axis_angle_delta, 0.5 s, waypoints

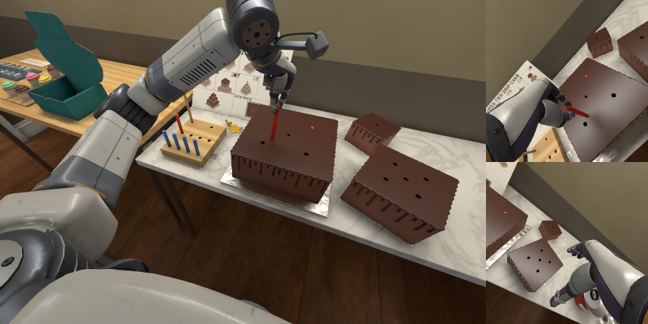R 468 -303 348, 0 0 -100, 100 0 0, 96, tips 15 -12 123, 21 106 124, 4 106 125, -13 107 122, -28 104 102. L 546 100 250, 0 0 -100, -96 26 0, 1, tips 15 -36 125, 16 -58 126, 7 -44 65, -10 -42 58, -22 -41 52. Base. Camera 123 29 507, 62 24 -74, 36 -93 0

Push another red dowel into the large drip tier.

right position: 0.0 0.0 0.0; rotation: 0.79 -0.31 -0.52 0.1; thumb: 0.0 0.0 0.0
left position: -0.9 -10.4 -1.2; rotation: -0.84 -0.06 -0.54 0.1; gripper: 0.0; thumb: 0.1 -0.8 -0.2; index: 0.1 0.8 -0.2; middle: 0.0 0.0 0.0; ring: 0.0 0.0 0.0; little: 0.0 0.0 0.0
base: 0.0 0.0 0.0
